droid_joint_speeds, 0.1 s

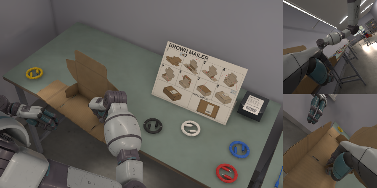R joints 52 41 -46 106 68 -63 -46, 639 -105 824, 20 -2 -98, 10 99 0, 0, tips 22 40 152, 29 57 153, 6 59 151. L joints 10 45 -27 123 98 -27 -67, 447 45 840, 27 -60 -75, -31 68 -66, 16, tips 21 -40 153, 30 -76 155, 6 -76 155. Torso joints 502. Base. Camera -149 -772 2053, 60 34 -72, 53 -85 3

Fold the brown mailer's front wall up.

[0.00, -0.01, 0.00, 0.00, -0.01, 0.00, 0.00, 1.00, 0.000, 0.000, 0.000, 0.000, 0.000, 0.000, 0.000, 0.000, 0.000, -0.17, 0.40, 0.17, 0.00, 0.10, 0.03, 0.73, 0.87, 0.000, 0.000, 0.000, 0.000, 0.000, 0.000, 0.000, 0.000, 0.000, 0.000, 0.000, 0.000, 0.00]
